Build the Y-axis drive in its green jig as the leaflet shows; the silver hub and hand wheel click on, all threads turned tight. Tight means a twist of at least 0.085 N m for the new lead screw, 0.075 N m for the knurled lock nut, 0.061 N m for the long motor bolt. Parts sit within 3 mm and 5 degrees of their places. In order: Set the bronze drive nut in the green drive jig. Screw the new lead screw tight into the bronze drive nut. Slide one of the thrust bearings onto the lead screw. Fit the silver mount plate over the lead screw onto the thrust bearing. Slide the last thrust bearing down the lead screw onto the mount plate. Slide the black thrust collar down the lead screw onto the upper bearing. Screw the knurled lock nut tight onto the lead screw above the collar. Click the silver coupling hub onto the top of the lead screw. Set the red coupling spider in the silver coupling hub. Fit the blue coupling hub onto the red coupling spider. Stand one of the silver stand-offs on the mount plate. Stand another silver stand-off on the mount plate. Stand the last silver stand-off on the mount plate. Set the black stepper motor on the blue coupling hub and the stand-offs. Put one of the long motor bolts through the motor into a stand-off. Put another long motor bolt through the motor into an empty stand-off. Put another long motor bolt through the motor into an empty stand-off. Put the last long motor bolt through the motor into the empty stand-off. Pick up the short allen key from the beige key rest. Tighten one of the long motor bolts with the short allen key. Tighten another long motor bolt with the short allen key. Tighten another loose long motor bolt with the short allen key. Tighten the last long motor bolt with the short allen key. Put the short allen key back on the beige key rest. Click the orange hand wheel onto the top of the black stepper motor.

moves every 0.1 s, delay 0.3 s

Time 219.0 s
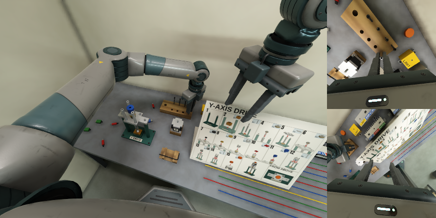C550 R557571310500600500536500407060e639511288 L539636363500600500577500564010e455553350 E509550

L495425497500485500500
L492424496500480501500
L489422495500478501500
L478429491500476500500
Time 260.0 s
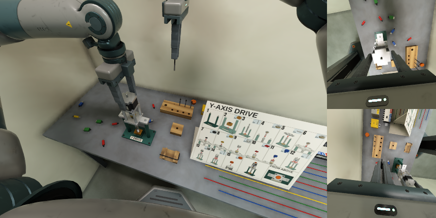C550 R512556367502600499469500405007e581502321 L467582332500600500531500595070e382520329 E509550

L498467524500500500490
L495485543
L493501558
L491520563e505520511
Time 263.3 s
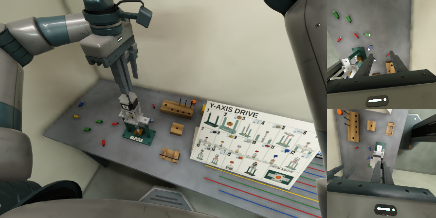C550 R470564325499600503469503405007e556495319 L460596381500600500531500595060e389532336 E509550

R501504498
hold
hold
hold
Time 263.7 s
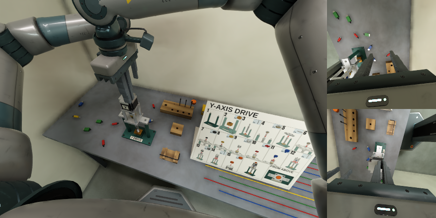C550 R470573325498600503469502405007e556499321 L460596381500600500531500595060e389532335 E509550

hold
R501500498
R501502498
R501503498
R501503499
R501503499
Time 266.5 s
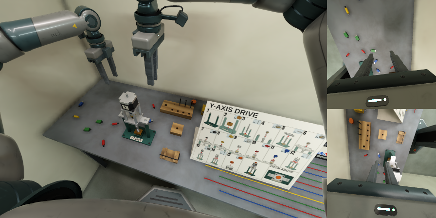C550 R492569347498600502469501405022e576503322 L430596386501600500531500595060e371534323 E509550

R541557537500500499500
R540557537 L500498499
R540557537
R537557534
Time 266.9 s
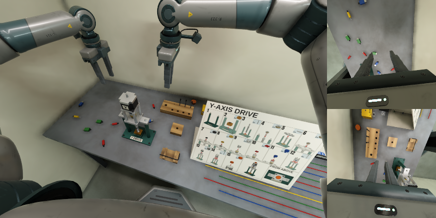C550 R507587361499600501469501405022e586516325 L426596386500600500531500595060e370534322 E509550

R533555530500500500500 L501499499
R522546519e502529503
R512534510
R504519502
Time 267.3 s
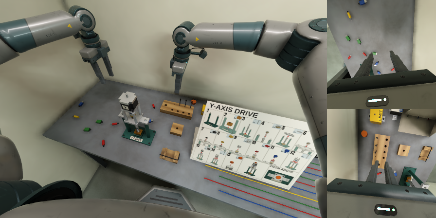C550 R521607375500600500469500405022e591530326 L426596386500600500531500595060e370534322 E509550

hold
hold
R501499499
hold
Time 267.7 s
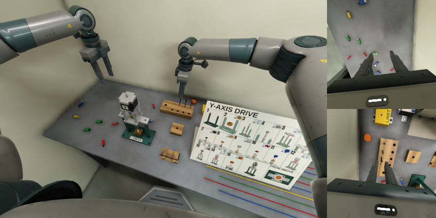C550 R526621380499600500470500405022e592537327 L426596386500600500531500595060e370534322 E509550

hold
R501507499
R501514498
R501520498
R500520499
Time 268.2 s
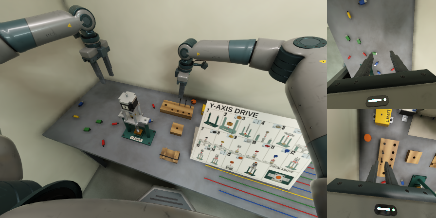C550 R526621380500600500469500405022e592538327 L426596386500600500531500595060e370534322 E509550

R500513499
hold
R501501498
hold
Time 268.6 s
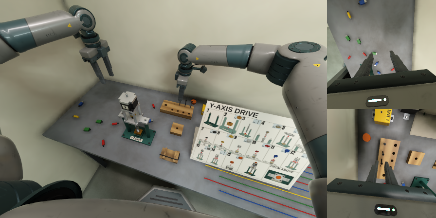C550 R526627380500600500469500405022e592541327 L426596386500600500531500595060e370534322 E509550

hold
R501499499500500500485
hold
hold
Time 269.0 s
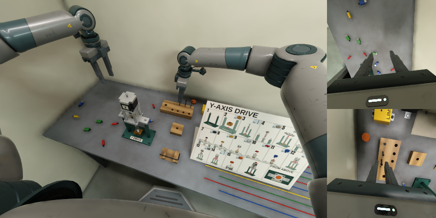C550 R526629380500600500469500405022e592542327 L426596386500600500531500595060e370534322 E509550

hold
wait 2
R501491499
R501480499
R500461499
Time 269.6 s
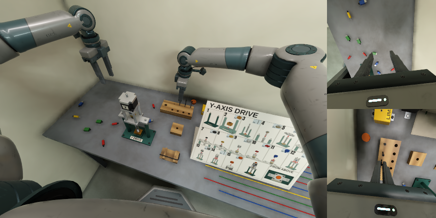C550 R526629380500600500469500405007e592542327 L426596386500600500531500595060e370534322 E509550

R500445498
R499431498
R498425496
R497421495
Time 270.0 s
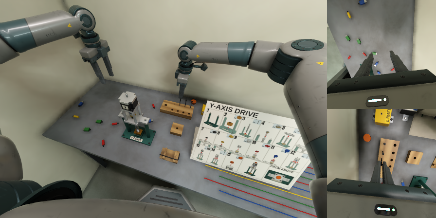C550 R526621380500600500469500405007e592539327 L426596386500600500531500595060e370534322 E509550

R497421495e491457493
R497421496
R497421496
R497421495
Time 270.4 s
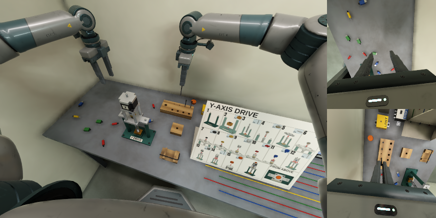C550 R525595379500600500469500405007e592526325 L426596386500600500531500595060e370534322 E509550

R495422493
R488427488
R477434480
R463451469
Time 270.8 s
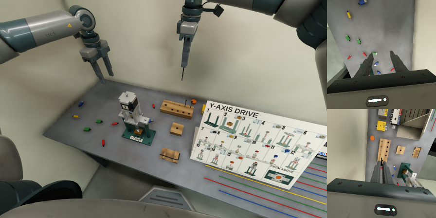C550 R524572378500600500469500405007e589511322 L426596386500600500531500595060e370534322 E509550

R452468461
R444484455e468481496
R440493452
R439498451
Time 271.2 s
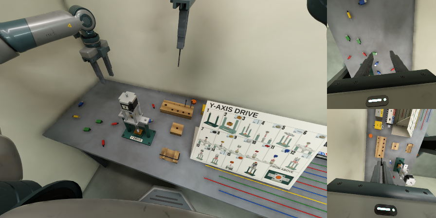C550 R517549373499600500469500405007e581499319 L426596386500600500531500595060e370534322 E509550

R439500451
R439500451
R439499451
R440499451
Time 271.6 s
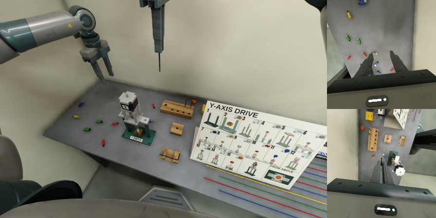C550 R494545355500600500469501405007e571492317 L426596386500600500531500595060e370534322 E509550

R441500453
R450506459
R461512468
R477517480
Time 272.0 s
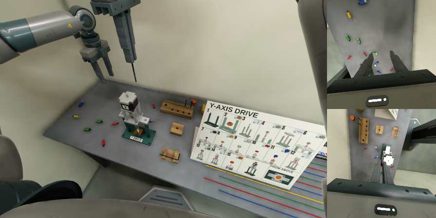C550 R473545339500600500469500405007e556489315 L426596386500600500531500595060e370534322 E509550

R489519489
R497514495
hold
R501501498
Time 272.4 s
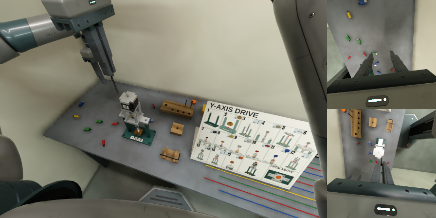C549 R460549329500600500469500405007e544488314 L426596387500600500531500595060e371534323 E509550

hold
hold
hold
R502506499
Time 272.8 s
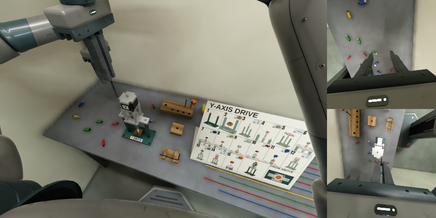C550 R459552329500600500469500405007e543490314 L426596387500600500531500595060e370534322 E509550

R502514499e499504502
R501525499e499509505
R501532499e499513508
R501533498e499516510
R501527499e499515509
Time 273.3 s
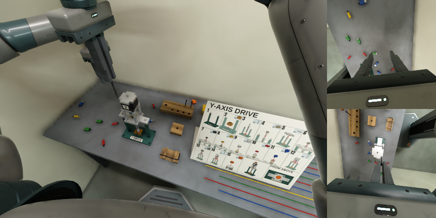C550 R459554329500600500469500405007e544490315 L426596387500600500531500595060e370534322 E509550

R502516499
R501507498
R501503498501500500500
R501503498
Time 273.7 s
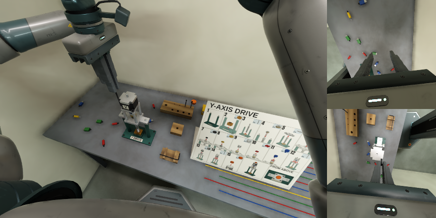C550 R459564329500600500469500405007e544494317 L426596387500600500531500595060e370534322 E509550

R501504499
R501504499
hold
hold
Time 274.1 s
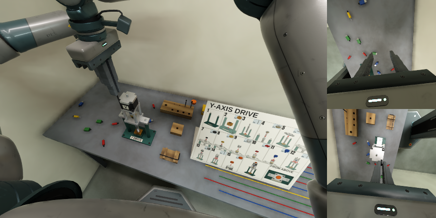C550 R459567329500600500469500405007e544495318 L426596387500600500531500595060e370534322 E509550

hold
R501501498
R501503499
R501503499
hold
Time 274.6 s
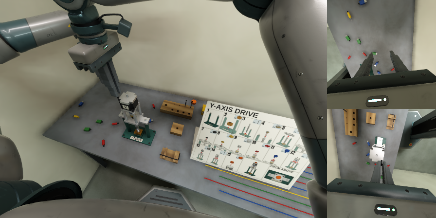C550 R459569329500600501469501405007e544496318 L426596387500600500531500595060e370534322 E509550

hold
hold
R501505498
R501510498
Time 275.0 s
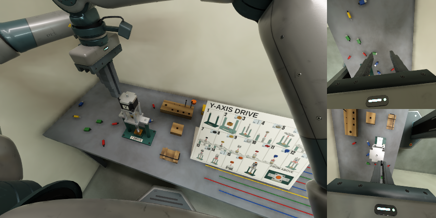C550 R459570329500600501469501405007e544496318 L426596387500600500531500595060e370534322 E509550

R501514499
R501514499
R501510499
hold
hold
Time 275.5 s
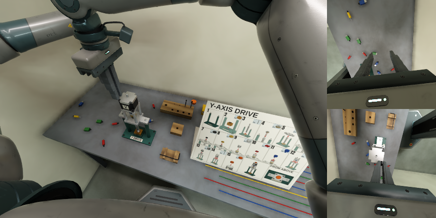C550 R459573329500600501469501405007e544498319 L426596387500600500531500595060e370534322 E509550

hold
R501499498500500500509
hold
R501498499
